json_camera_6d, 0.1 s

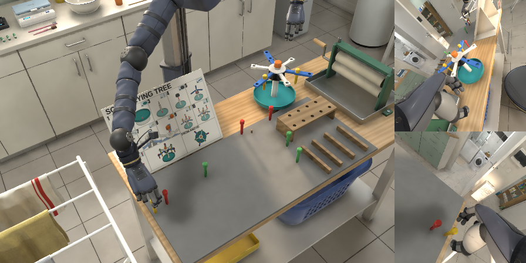R -153 215 1238, 5 71 71, 56 56 -60, 45, tips 15 16 125, 24 76 125, 6 76 126, -10 40 66, -21 39 60. L 422 -442 1716, 5 71 71, 22 -70 68, 35, tips 15 -22 124, 23 -72 125, 6 -72 125, -10 -40 66, -21 -39 60. Base. Camera 1984, -5 -71 -71
{"right": {"position": [-0.153, 0.215, 1.238], "rotation": [0.824, -0.430, 0.368, 0.564, 0.563, -0.604], "gripper": 0.045, "thumb": [0.015, 0.016, 0.125], "index": [0.024, 0.076, 0.125], "middle": [0.006, 0.076, 0.126], "ring": [-0.010, 0.040, 0.066], "little": [-0.021, 0.039, 0.060]}, "left": {"position": [0.422, -0.442, 1.716], "rotation": [-0.974, -0.121, 0.192, 0.221, -0.697, 0.682], "gripper": 0.035, "thumb": [0.015, -0.022, 0.124], "index": [0.023, -0.072, 0.125], "middle": [0.006, -0.072, 0.125], "ring": [-0.010, -0.040, 0.066], "little": [-0.021, -0.039, 0.060]}, "base": [0.000, 0.000, 0.000]}

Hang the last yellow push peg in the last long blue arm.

{"right": {"position": [-0.151, 0.227, 1.248], "rotation": [0.824, -0.430, 0.368, 0.564, 0.563, -0.604], "gripper": 0.024, "thumb": [0.015, 0.028, 0.125], "index": [0.024, 0.064, 0.125], "middle": [0.006, 0.063, 0.126], "ring": [-0.010, 0.040, 0.065], "little": [-0.021, 0.039, 0.060]}, "left": {"position": [0.423, -0.442, 1.715], "rotation": [-0.974, -0.122, 0.191, 0.221, -0.697, 0.682], "gripper": 0.035, "thumb": [0.014, -0.021, 0.124], "index": [0.023, -0.072, 0.125], "middle": [0.006, -0.072, 0.125], "ring": [-0.010, -0.040, 0.066], "little": [-0.021, -0.039, 0.060]}, "base": [0.000, 0.000, 0.000]}
